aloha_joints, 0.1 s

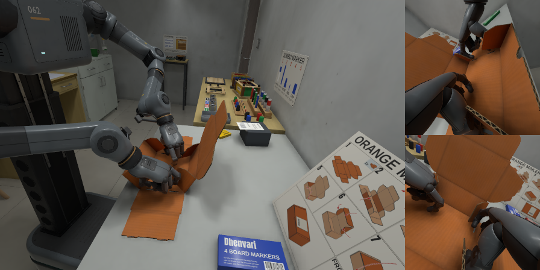R joints 6 38 -34 105 23 -49 36, 542 -171 817, 0 20 -98, 99 17 3, 32, tips 17 13 110, 27 80 112, 6 44 75, -13 40 67. L joints 47 40 -85 99 17 -43 53, 519 -9 807, 8 6 -99, -74 68 -2, 33, tips 17 -12 110, 27 -80 112, 6 -44 75, -13 -40 66. Torso joints 716. Base. Camera 737 -596 1249, -16 87 -47, 97 22 8
[0.822, 0.696, -1.489, 1.734, 0.294, -0.748, 0.930, 0.34, 0.017, -0.012, 0.110, 0.027, -0.080, 0.112, 0.006, -0.044, 0.075, -0.013, -0.040, 0.066, 0.110, 0.672, -0.589, 1.837, 0.399, -0.851, 0.636, 0.34, 0.017, 0.013, 0.110, 0.027, 0.080, 0.112, 0.006, 0.044, 0.075, -0.013, 0.040, 0.067, 0.716, 0.000, 0.000, 0.000]

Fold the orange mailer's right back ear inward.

[0.826, 0.679, -1.505, 1.704, 0.316, -0.755, 0.918, 0.36, 0.017, -0.012, 0.110, 0.027, -0.084, 0.115, 0.006, -0.043, 0.075, -0.013, -0.040, 0.067, 0.237, 0.647, -0.639, 1.778, 0.504, -1.037, 0.636, 0.34, 0.017, 0.012, 0.110, 0.027, 0.080, 0.112, 0.006, 0.044, 0.076, -0.013, 0.040, 0.066, 0.715, 0.000, 0.000, 0.000]
